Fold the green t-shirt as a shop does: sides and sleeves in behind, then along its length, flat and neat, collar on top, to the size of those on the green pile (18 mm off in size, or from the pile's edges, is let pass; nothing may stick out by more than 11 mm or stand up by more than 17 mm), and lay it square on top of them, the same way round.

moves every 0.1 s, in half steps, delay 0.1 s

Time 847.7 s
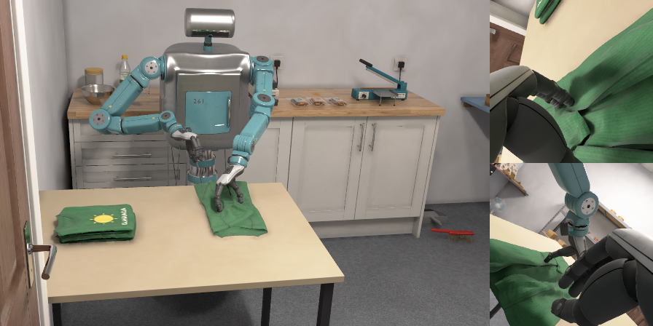C520 R463695775534583455550444434014t515533624i521561626m504561625e361676821 L497711706521594473570505571094t517508622i521404627m504394625e525646800

L500500500500504500500i501499500
L501500501500504500500t502500500
L501500501500504500500
L501498501501504499500i500499499
L500496503500504500500
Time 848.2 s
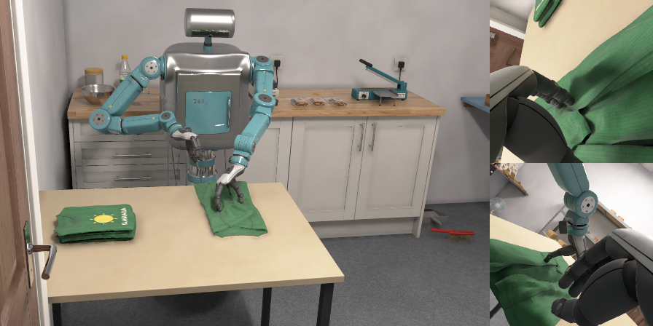C520 R463695775534583455550444434014t515533624i521561626m504561625e361676821 L498711706521594473573504569095t518508622i521403626m504394625e526646800

L500496503t500499500i500499499
L501496504500502500500t498502501i500495499
L501494504t497503501i500494499
L501494504t497503501i500494499
Lt498502500i500496499
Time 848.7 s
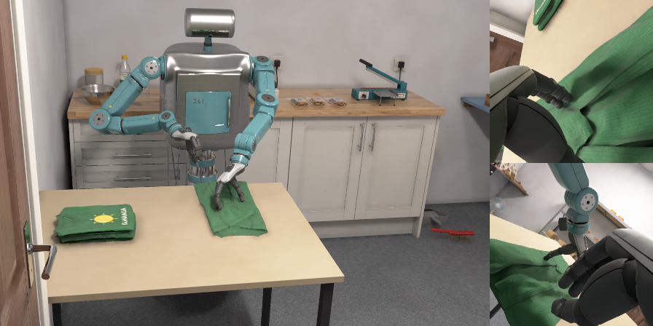C520 R463695775534583455550444434014t515533624i521561626m504561625e361676821 L498709707520594472574504568096t516512623i521396625m504394625e530646800

hold
hold
hold
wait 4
L500480506t500492501i500507501m500503500
L499462514500498500500t500486501i500513501m500508500
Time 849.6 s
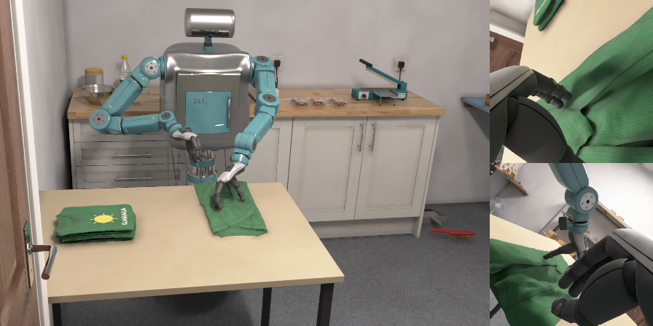C520 R463695775534583455550444434014t515533624i521561626m504561625e361676821 L498708707520594472574504568096t515511623i521397625m504395625e532646800

L501454521t500484501i500515501m500512500e561470501
L500456527500496500500t500486500i500513500m500512500
L502464531500494503500t500487500i500513500m500512500
L503474538498492507500t500494500i500505500m500512500
L505482544498490510500t500494500i500505500m500511500
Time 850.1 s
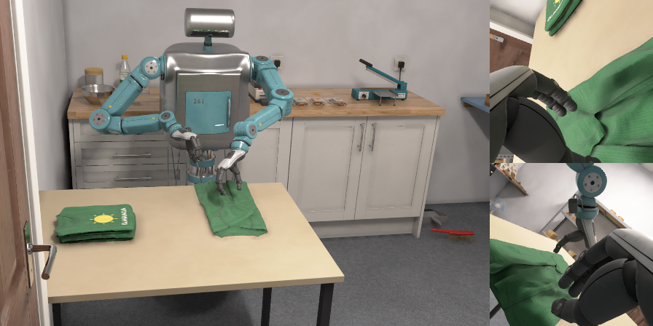C520 R463695775534583455550444434014t515533624i521561626m504561625e361676821 L498698714520594472571506571059t515489624i521418625m504413625e547640801

L509484551497490511500t500496500m500499500
L509486557497490514500t501489500i500508500m500499500
L510486564497488514500t500500501i500501500m500501500
L513488570498488515500t500494499i500505499m500507499
L514488574498488515500t500504500i500498500m500505500
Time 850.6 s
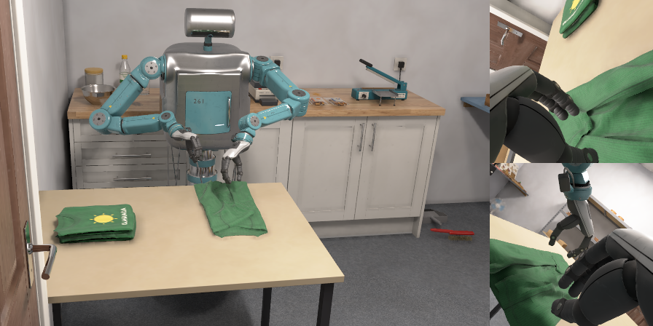C520 R463695775534583455550444434014t515533624i521561626m504561625e361676821 L501694730511595471562516577047t515483625i521423625m504418625e564643810

L513492576495488515500t500503500
L511494577495488515500
L511494577498488515500e545520551
L510496575498488515500e539518551
L507500572494488514500e533526554
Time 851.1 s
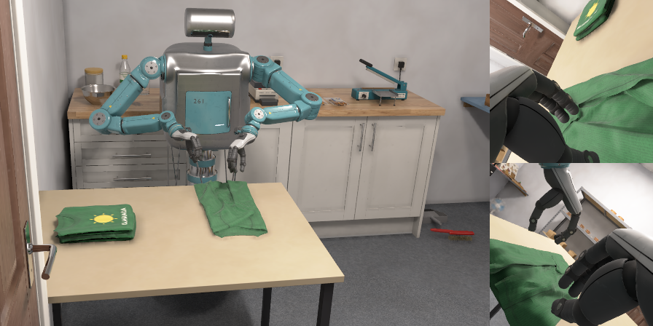C520 R463695775534583455550444434014t515533624i521561626m504561625e361675821 L504692749501595468550527582050t515486625i521421625m504421625e577649824

L504502570490488515500e528532553
L502502564490488515500e523534555
L500504562487488515500e516536556
L499506561487488512500
L499506558487490512500
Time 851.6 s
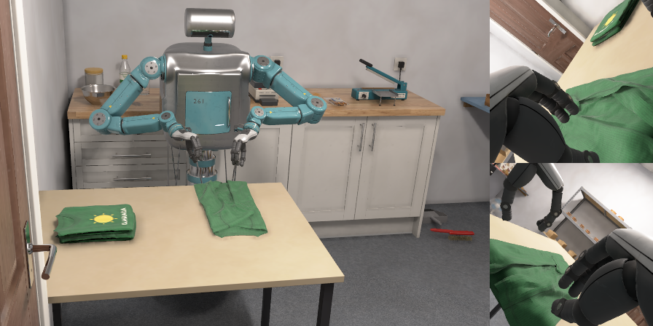C520 R463695775534583455550444434014t515533624i521561626m504561625e361676821 L504692766493590458536542583050t515486625i521421625m504421625e583658838

L499506552488490514500
L497508549490492512500
L498508545490492510500
L497506541490492510500
L497508535491494508500
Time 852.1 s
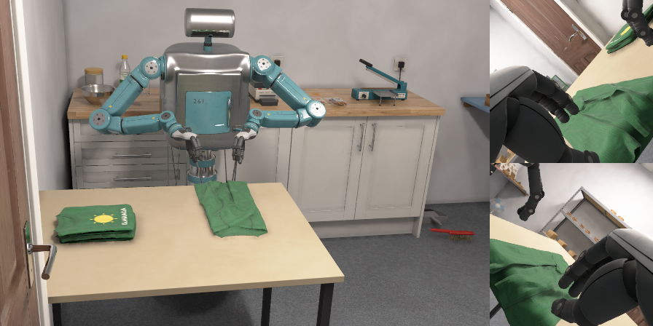C520 R463695775534583455550444434014t515533624i521561626m504561625e361676821 L503694778487585448524553581050t515486625i521421625m504421625e584665851

L497506530493494507500
L498504518
L498502507
hold
hold
hold
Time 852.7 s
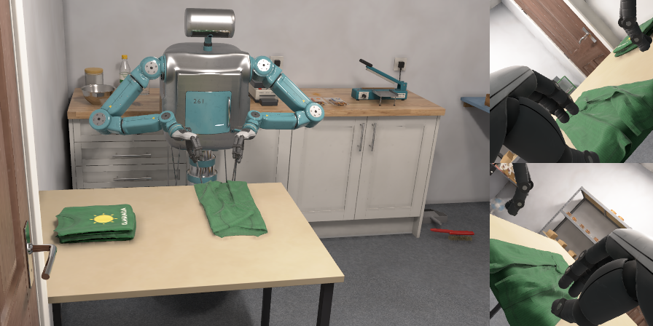C520 R463695775534583455550444434014t515533624i521561626m504561625e361676821 L503695782486583445521556580050t515486625i521421625m504421625e583668856

R501504499496500496500t500494500i500506500m500506500 L500504500496500501500t500505500i500495500m500495500
R503508500492502494500t500488500i500511500m500511500 L503510500490500504500
R504512502489502491500t500484500i500515500m500516500 L504514502487498504500
R507514502488502490500t500483500i500517500m500517500 L504514502486498502500
R507518502485502490500t500482500i500518500m500517500 L504514502483498502500e495510518
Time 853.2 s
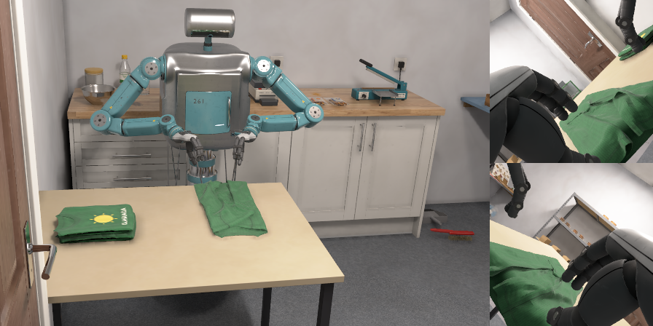C520 R464697774538577449546437438046t515517624i521577626m504578625e362678826 L504697782485578439519563575059t515490625i521416625m504416625e583670860

R507518502485502490500t500486500m500513500 L504518502481498504500
R507520502483502488500t500492500 L503520503480498505500
R507522499482502487500m500503500 L504522502479498506500
R507524499482502487500e517518536 L503524500477498505500
R507524499479504486500e519518529 L504524499477498505500
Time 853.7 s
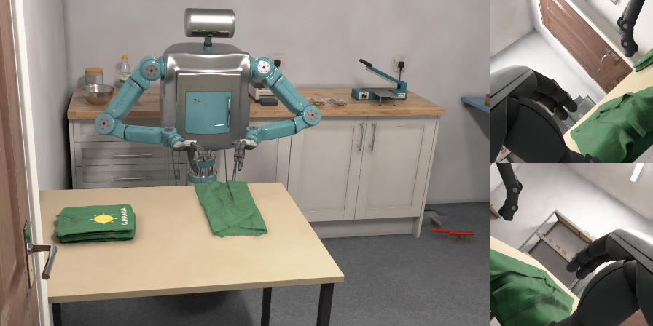C520 R466702774544564438537423448072t515503624i521590626m504590625e365683835 L505702782483565425514576563059t515490625i521416625m504416625e580673865

R506526500479504486500 L503524500477498505500
R506528500479502486500 L503526500476498506500
R506528497481502485500 L503526497476496503500
R506528497481502485500 L500526497477496505500
R504528496481502488500 L502526496479498503500
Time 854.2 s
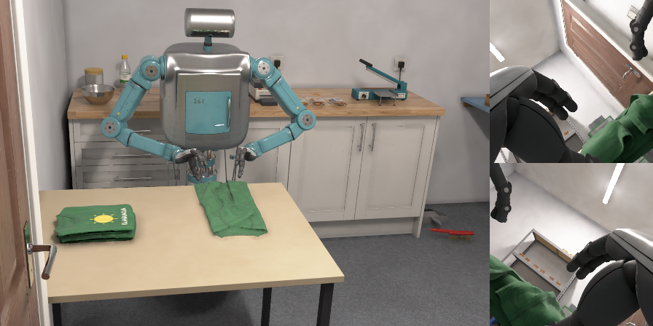C520 R468708773549546426526411462072t515503624i521590626m504590625e371687837 L505707781483547413509588546059t515490625i521416625m504416625e575679867

R504526496482502489500 L502526496479498503500
R505528493485504490500 L500524494479498503500
R505528493485502490500 L500524494481498504500
R504526496485502490500 L502522493483498502500
R503524494486502491500 L500522492483498502500
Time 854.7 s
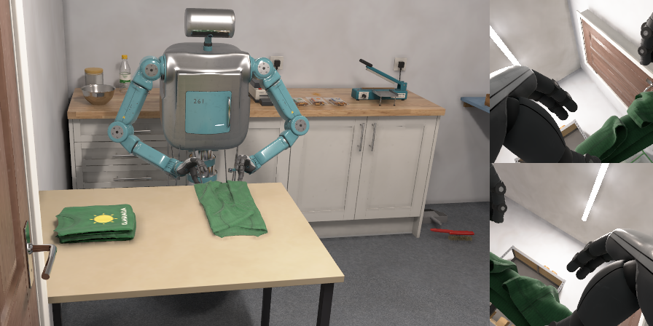C520 R469715772552529420516404475072t515503624i521590626m504590625e379690834 L506713780483530406506595529059t515490625i521416625m504416625e568684863

R502524496488502492500 L500520492484498504500
R503520494489502494500 L502518493487498504500
R502518496490502493500 L502516493489498502500
R502516496492500494500 L500514494490498501500
hold
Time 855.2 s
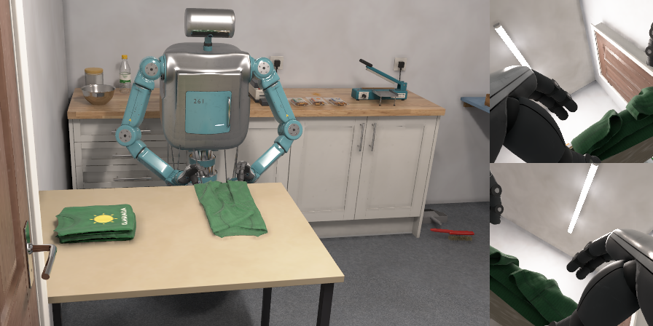C520 R469719770552518417509402485072t515503624i521590626m504590625e387693831 L506717778484518403503598517059t515490625i521416625m504416625e560688860

hold
R500500500500502500500 L500500500500500500500
hold
hold
R502500496499500499500t500495500i500506500m500505500 L500502497497500500500
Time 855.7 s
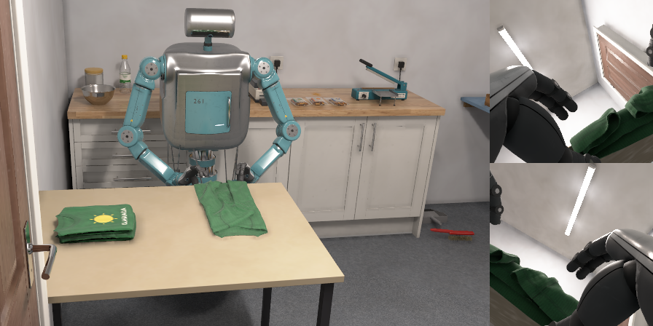C520 R469720770552517416509401486072t515503624i521590626m504590625e388693831 L506718777484517403503599517059t515490625i521416625m504416625e560688860

R505500493497500497500 L500504492494500500500
R508498488494500497500 L501504486493500501500
R508498485493500495500 L501504483493500501500
R509498483492500494500 L501504480491500502500
R509498481490500495500 L501504477490500501500
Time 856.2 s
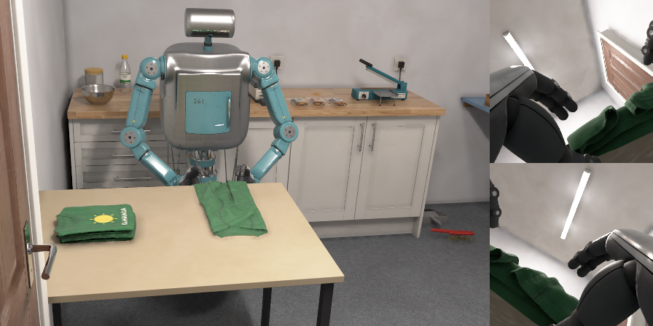C520 R471719767552511415505401491082t515498624i521595626m504595625e392694829 L506718774484511402502599510059t515490625i521416625m504416625e555690856

R511496476493500495500 L501502475493500501500
R512498475494500497500 L502502473493500501500
R514498474496500498500 L501500472
R511498474496500498500 L501500472496500501500
R511498474497500497500 L501500472496500501500
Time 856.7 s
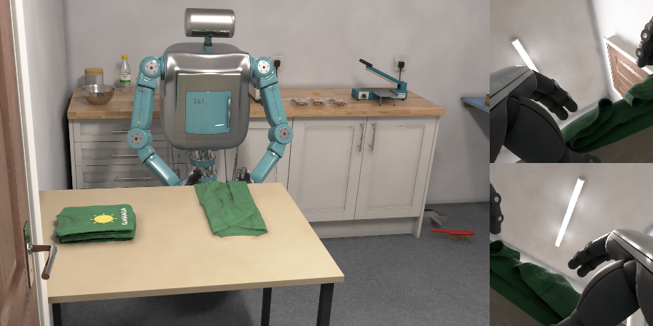C520 R474718761553504415503400496082t515498624i521595626m504595625e400694824 L506719767484505401501600505059t515490625i521416625m504416625e549690850

R511500476497500497500 L500500473
R509500478 L500500476497500500500
R508500482499500499500 L501500480
L500500489
hold
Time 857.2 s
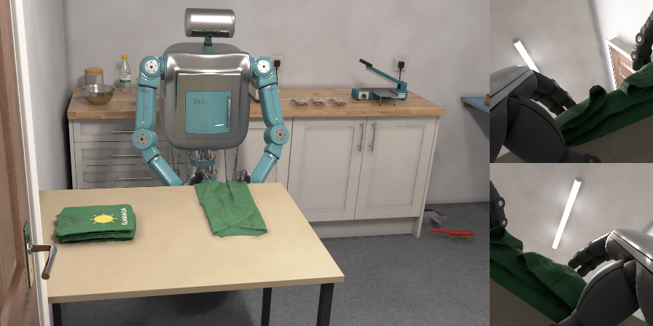C520 R476718756553502415501400498082t515498624i521595626m504595625e405693821 L506718761483502401501600502059t515490625i521416625m504416625e545690846

R500500500 L500500500
hold
hold
R499494501 L501496501
R498490504 L500490503
R500490506 L498490504
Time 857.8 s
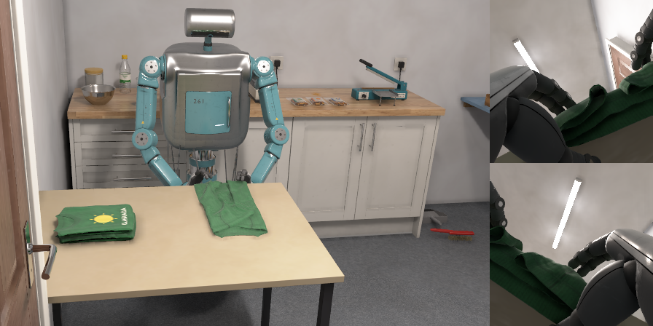C520 R476717756553502415501400498082t515498624i521595626m504595625e404693821 L506717762484502401501600502059t515490625i521416625m504416625e546690846

R498492507 L498492507
R498494510 L498494510
R498494513 L498494510
R498494513 L498494510
R497496511 L498494510
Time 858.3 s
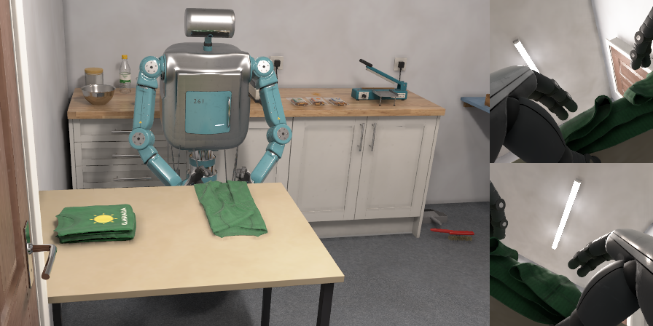C520 R475715758553502415501400498082t515498624i521595626m504595625e401693823 L506716764484502401500600502059t515490625i521416625m504416625e549690848

R497496511 L498494510
R498494513 L497494511
R498492513 L497496511
R498492510 L498496510
R497496506
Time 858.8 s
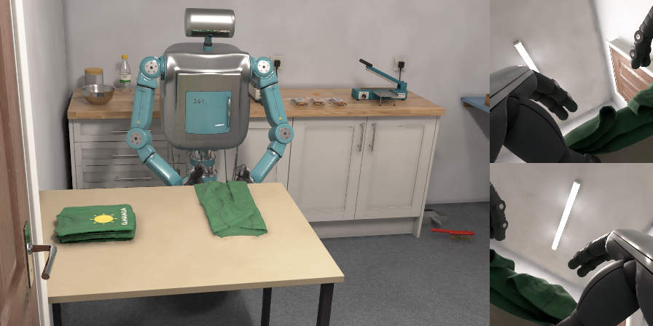C520 R475714761553502415501400498082t515498624i521595626m504595625e398693824 L505714767484502401501600502059t515490625i521416625m504416625e551690850

hold
R500500500
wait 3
R498496504 L498496504
R498490510 L498490507
R497488511 L498490507
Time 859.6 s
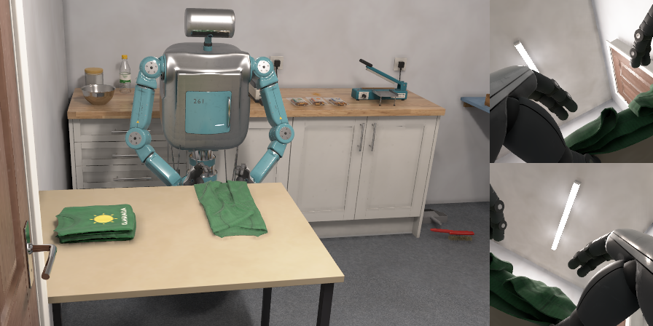C520 R475713762553502415501400498082t515498624i521595626m504595625e396693825 L505714767483502401501600502059t515490625i521416625m504416625e552689851

R498486510 L500490506
R498486507 L500490506
R498486507 L498488504
R498486507 L498488504
R498486507 L500488503
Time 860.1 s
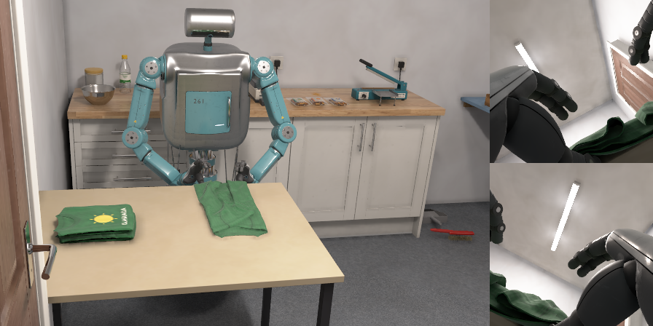C520 R474709765553502415501400498082t515498624i521595626m504595625e393693826 L505711769483502401500600502059t515490625i521416625m504416625e555689852

R498484507 L500488503
R498484507 L498488504
R498484504e490500510 L498488504
R500486503 L498490504
R500490503 L500494503
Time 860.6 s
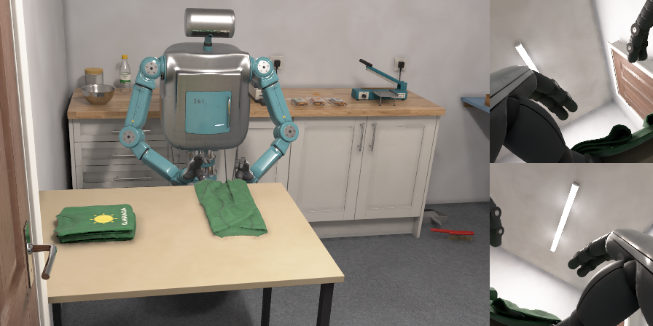C520 R474705766553502415501400498082t515498624i521595626m504595625e390693828 L504708770484502401501600502059t515490625i521416625m504416625e557688853

hold
hold
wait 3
R501502499501500501500t500505500i500497500m500495500 L500502500t500494500i500505500m500505500
R501504499503500503500 L500504500503500500500
R501504499503500503500i500497500m500495500 L499506499506500500500i500505500m500505500
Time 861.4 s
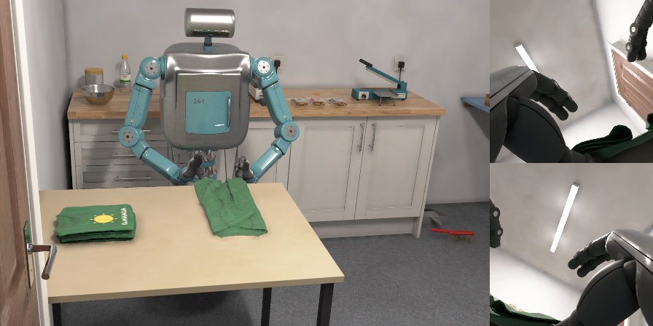C520 R474705766553503415502400497078t515501625i521594626m504593625e389693828 L504707770483502401501600502054t515488625i521419625m504418625e557688853

R499504499504500502500t500504500i500497500m500495500 L500506500506498500500t500496500i500505500m500505500
R499504499504500502500t500504500i500497500m500495500 L501504499504498499500t500496500i500505500m500505500
R500504500503500503500t500504500i500497500m500495500 L500504500504500499500t500496500i500505500m500505500
R501504499504500504500t500504500i500497500m500495500 L499504499504502499500t500496500i500505500m500505500
R501504499t500504500i500497500m500495500 L500506500504500499500t500496500i500505500m500505500
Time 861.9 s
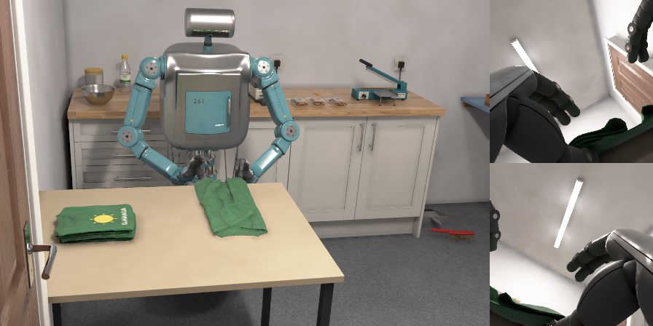C520 R474706766553507415504400494066t515507624i521589626m504585625e388693828 L504709770484507402501600507040t515481625i521426625m504426625e558688854

R501504499504500502500t500504500i500497500m500495500 L500504500504500499500t500496500i500505500m500505500
R500506500504500502500t500504500i500496500m500495500 L500504500506500500500t500495500i500505500m500505500
R499504499506500503500t500504500m500495500 L500504500506500500500t500495500i500505500m500505500
R499504499t500504500i500496500m500495500 L500506500504500499500t500495500i500505500m500505500
R501504499503500503500t500504500i500496500m500495500 L500506500504500499500t500495500i500505500m500505500
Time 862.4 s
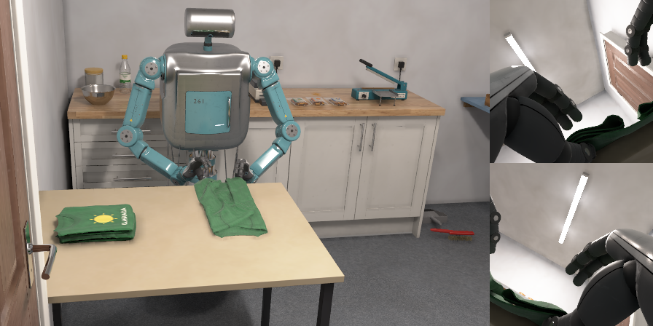C520 R474707766553512416506401490054t515512624i521584626m504577625e387692829 L504710770484511402502599511026t516475625i521434625m504434625e559688855

R503506500504500502500t500504500i500496500m500495500 L500504500504500499500t500495500i500505500m500505500
R500504500506500503500t500504500i500496500m500495500 L500504500504500499500t500495500i500505500m500505500
R500504500t500504500i500495500m500495500 L500504500506500500500t499495500i500506500m500505500
R500504500503500503500t500504500i500495500m500495500 L500504500506500500500t499494500i500506500m500505500
R500504500504500502500t500504500i500494500m500495500 L500504500504500499500t500494500i500506500m500505500
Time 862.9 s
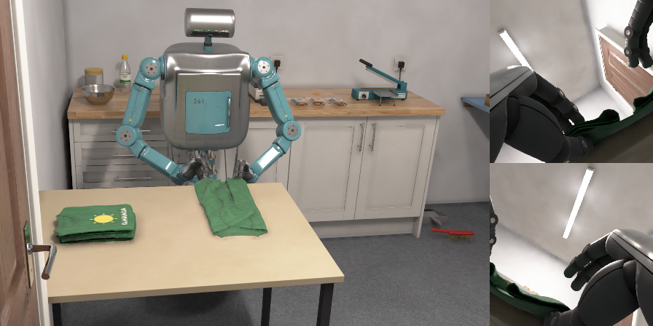C520 R474709766552515416508401487041t515518625i521577626m504569625e387692829 L504712770484516403502599515011t515468625i521442626m504442626e560687855

R500504500506500503500t500505500i500494500m500495500 L500504500504500499500t500494500i500506500m500506500
R500506500t500505500i500494500m500495500 L500504500504500499500t500494500i500506500m500506500
R500506500503500503500t500505500i500494500m500495500 L500500500504500499500t500493499i500507498m500506499
R499504501503500503500t500505500i500494500m500495500 L500498500504500499500t500493499i500507498m500507499
R499504501506500503500t500505500i500493500m500495500 L501498499506500500500t501487496i499508497m500505497
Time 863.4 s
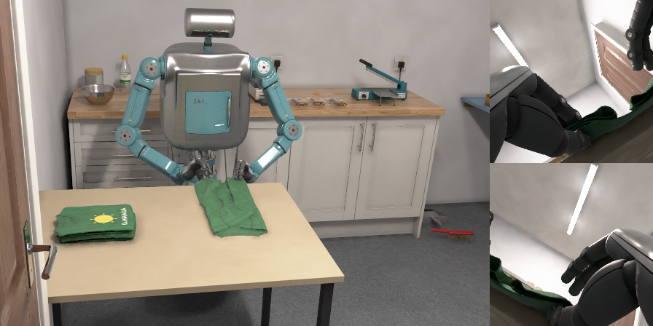C520 R474710766552519417510402484025t515525625i521568626m504561625e386692830 L504712770484520403503598519001t515465626i522449626m504447627e561687856

Rt500505500i500493500m500495500 L501498499506500500500t502479493i498511496m501507496
R500504500504500502500t500505500i500493500m500495500 L500498500504500499500t502473490i498516493m501508495
R500504500503500503500t500505500i500493500m500495500 L500498500504500499500
R500504500504500504500t500506500i500493500m500495500 L500496500504500499500
R500504500t500506500i500493500m500495500 L501498499504500499500t504475491
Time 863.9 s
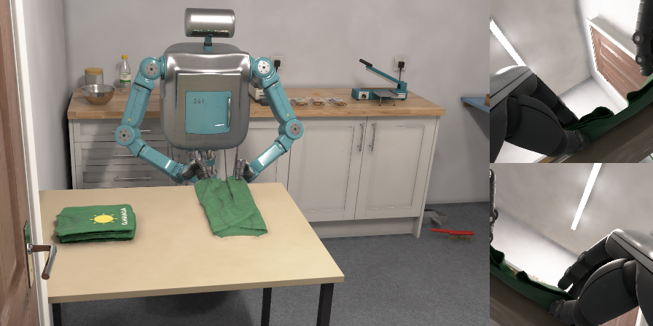C520 R474711766551524417513403480009t515532625i521558626m504554625e385692831 L504712770484524404504597524000t513464626i517448626m504448626e563686857

R499502501504500502500t500506500i500493499m500495500 L500498497504500499500
R500502500504500502500t500506500i500492498m500495500 L499498499506500500500
R500500500506500503500t500508499 L500498500
R500498500t500509498i500494498m500496498 L500498500503500500500
Rt501517495i499489496m500493496 L500498500503500500500
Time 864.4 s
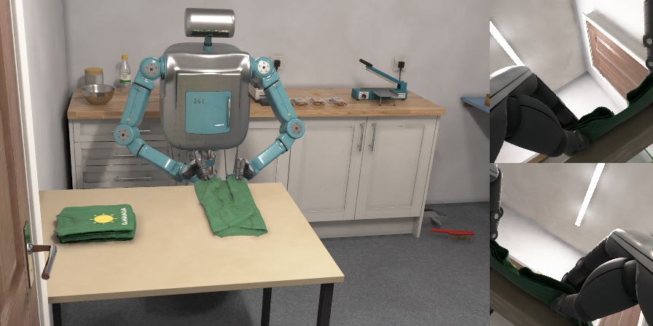C520 R474712766551528419515404476001t515535626i521552626m504550627e384692831 L504712769484528405505596527000t513464626i517448626m504448626e564685858

Rt502523492i498485494m501490495
Rt502524491i498484493m501490495
Rt502525491
hold
hold
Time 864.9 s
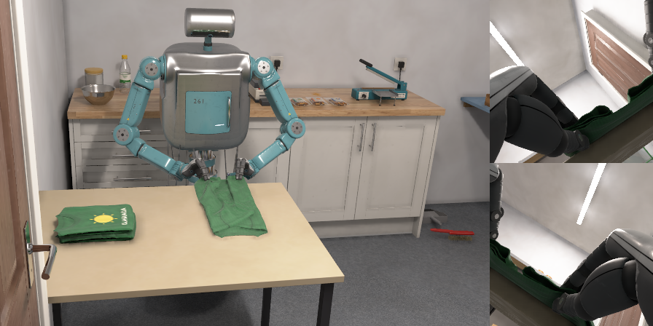C520 R474712766551528419515404476000t514536626i517551626m504549627e383692831 L504712769484529406505596528000t513464626i517448626m504448626e564685858

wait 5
R500500500501500501500
R500494497504500502500 L500494497503500500500
R500488494507500502500 L500488494507500502500
R502486493510500502500 L502486493510500502500
R502484493510500502500 L505484493510500502500
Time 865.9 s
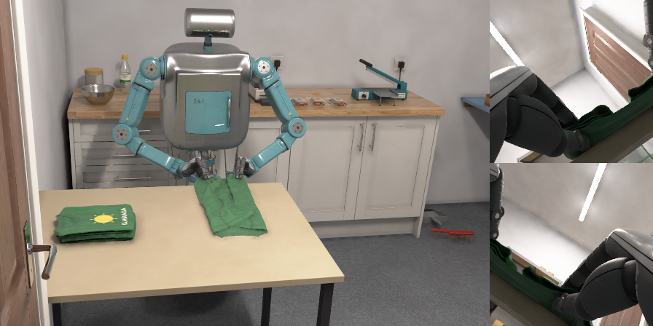C520 R474710765550533420516405472000t514536626i517551626m504549627e382691832 L504710769484533407504595532000t513464626i517448626m504448626e566684858

R502482493510500502500 L503484492510500502500
R502482493510500502500 L502482490510500502500
R502482490513500502500 L502480490510500502500
R502480490513500502500 L502480490511500503500
R502478487513500502500 L503480489513500502500
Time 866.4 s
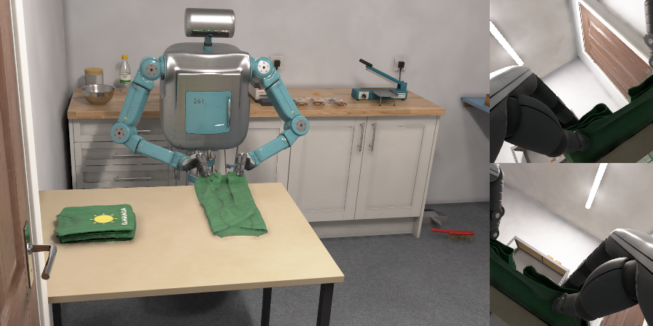C520 R475705763550541424518409462000t514536626i517551626m504549627e380691833 L505705766483541410502591541000t513464626i517449626m504448626e569682859

R502478487513500502500 L503478489513500502500
R502476487513500505500 L505476487514500503500
R502476487513500505500 L502476487514500503500
R502474485514498503500e505502506 L503474486514500503500
R503474483515498502500 L503474483514502503500
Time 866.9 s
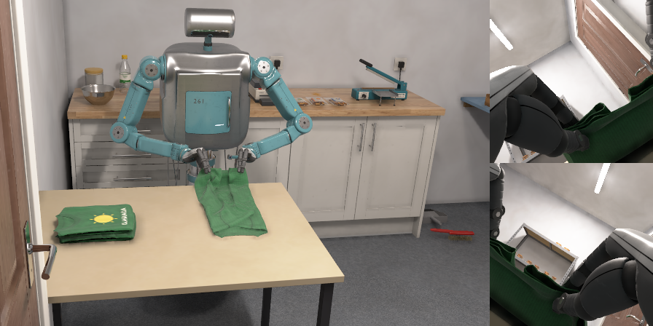C520 R475700760549552430521415452000t514536626i517551625m504549626e380691835 L506700763482551416500585552000t513464626i517449626m504448626e572680858

R505472485515498502500 L503474483514502503500
R503472483514498503500 L503474483515502502500
R504472480514498503500 L505472482515502502500e518478475
R504472480517498503500 L505470479515502502500e518474470
R505472479517498503500 L505472479517502503500
